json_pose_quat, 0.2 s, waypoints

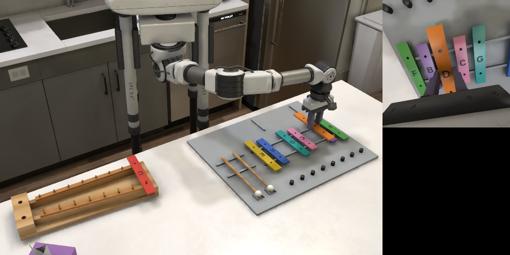R 471 522 71, 2 -1 -100, 39 -92 1, 29. Base. Camera 1745 -129 1041, -80 11 -59, 14 99 0
{"arm": {"position": [0.471, 0.522, 0.071], "rotation": [0.005, 0.980, 0.197, 0.008], "gripper": 0.029}, "base": [0.000, 0.000, 0.000]}

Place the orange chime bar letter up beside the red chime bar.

{"arm": {"position": [0.476, 0.502, 0.101], "gripper": 0.019}}
